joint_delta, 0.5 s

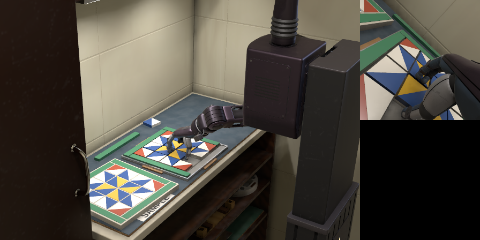R joints 11 37 -48 118 -6 -67 60, 430 -112 33, 17 2 -98, 98 1 17, 52, tips 13 6 105, 20 71 106, 5 70 105, -8 36 47, -18 35 43. Torso joints 752. Base. Camera -461 1261 933, 49 -76 -43, -84 -55 1

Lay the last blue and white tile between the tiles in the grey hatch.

R526516499526532472497505t500499500i500502500m500503500r500498506l500498505 B500500500
